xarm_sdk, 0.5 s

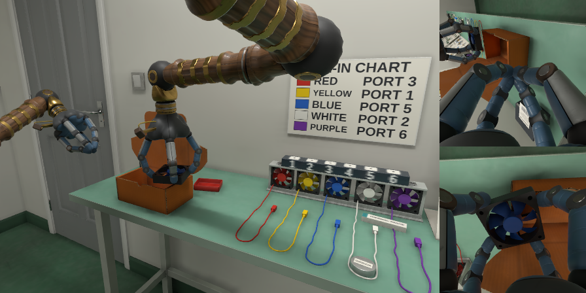R 579 9 136, 5 -2 -100, 74 67 3, 99, tips 0 -59 178, 60 0 179, 0 59 178, -59 0 179. L 564 365 168, -1 -82 -57, -70 41 -58, 2, tips 0 12 178, 13 2 179, 0 -9 178, -13 2 179. Base. Camera -36 -491 416, 85 46 -25, 47 -88 0
right.set_servo_cartesian([578.8, 8.7, 135.9, 178.5, 2.6, 131.9])
right.set_gripper_position(431)
right.move_thumb(0.0, -59.2, 178.4)
right.move_index(59.6, 0.1, 178.5)
right.move_middle(0.2, 59.5, 178.4)
right.move_ring(-58.9, -0.1, 178.5)
left.set_servo_cartesian([564.4, 365.0, 167.8, -134.7, -35.6, -150.9])
left.set_gripper_position(7)
left.move_thumb(0.0, 12.2, 177.8)
left.move_index(12.9, 2.0, 178.8)
left.move_middle(0.0, -9.0, 177.8)
left.move_ring(-12.7, 1.8, 179.0)
base.move(0.0, 0.0, 0.0)

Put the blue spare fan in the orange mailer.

right.set_servo_cartesian([607.3, 114.9, 132.5, 177.1, 3.9, 134.1])
right.set_gripper_position(368)
right.move_thumb(0.0, -47.7, 175.7)
right.move_index(41.8, 0.9, 174.5)
right.move_middle(-1.0, 41.8, 174.6)
right.move_ring(-42.0, -1.6, 174.5)
left.set_servo_cartesian([564.2, 364.9, 167.9, -134.7, -35.6, -150.9])
left.set_gripper_position(1)
left.move_thumb(0.0, 10.2, 176.4)
left.move_index(8.4, 2.1, 176.2)
left.move_middle(0.1, -5.4, 176.5)
left.move_ring(-8.6, 2.6, 176.9)
base.move(0.1, 0.0, 0.0)
